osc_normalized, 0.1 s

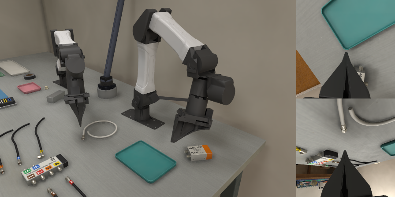R 314 237 65, 33 49 -81, -83 56 0, 0. L 201 560 88, 33 2 -94, -72 -64 -26, 0. Camera 690 890 495, -68 -60 -42, -66 75 0

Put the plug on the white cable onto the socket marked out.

[0.002, -0.005, -0.023, -0.007, -0.001, -0.006, 0.32, -0.033, 0.010, -0.013, -0.035, 0.022, 0.018, 0.08]
